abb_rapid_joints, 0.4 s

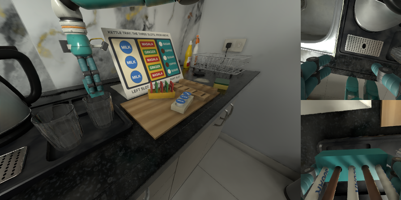R joints 92 34 -72 60 -93 88 45, 584 -101 87, 0 0 -100, -100 0 0, 104, tips 0 -60 147, 12 62 147, -12 62 147. L joints 133 72 -114 114 -63 72 -23, 410 207 219, 1 -1 -100, 19 -98 1, 70, tips 0 44 146, 12 -42 147, -12 -42 147. Torso joints 476. Base. Head -38 30. Camera 179 -56 214, 68 -53 -50, -62 -79 0
T_ROB_R: MoveAbsJ [92.0,33.5,-71.8,60.4,-92.6,88.1,45.2], vmax, fine, tool0;
T_ROB_R: g_MoveTo 104.2;
T_ROB_R: Set_thumb [0.0,-59.7,146.7];
T_ROB_R: Set_index [11.5,61.7,147.3];
T_ROB_R: Set_middle [-11.5,61.5,147.3];
T_ROB_L: MoveAbsJ [132.7,72.4,-113.7,114.3,-62.6,71.7,-23.2], vmax, fine, tool0;
T_ROB_L: g_MoveTo 69.7;
T_ROB_L: Set_thumb [0.0,44.3,145.7];
T_ROB_L: Set_index [11.5,-42.5,147.0];
T_ROB_L: Set_middle [-11.5,-42.5,146.8];
Set_torso [476.2];
Set_base [0.0,0.0,0.0];
Set_head [-38.0,30.0];

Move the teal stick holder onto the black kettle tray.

T_ROB_R: MoveAbsJ [91.9,32.1,-72.2,57.7,-92.8,87.8,43.9], vmax, fine, tool0;
T_ROB_R: g_MoveTo 89.4;
T_ROB_R: Set_thumb [0.0,-35.6,147.6];
T_ROB_R: Set_index [11.5,40.8,149.3];
T_ROB_R: Set_middle [-11.5,40.6,149.3];
T_ROB_L: MoveAbsJ [132.7,72.4,-113.7,114.2,-62.6,71.7,-23.3], vmax, fine, tool0;
T_ROB_L: g_MoveTo 70.2;
T_ROB_L: Set_thumb [0.0,44.6,145.8];
T_ROB_L: Set_index [11.5,-42.8,147.0];
T_ROB_L: Set_middle [-11.5,-42.8,146.8];
Set_base [0.1,0.2,0.0];
Set_head [-37.9,30.0];
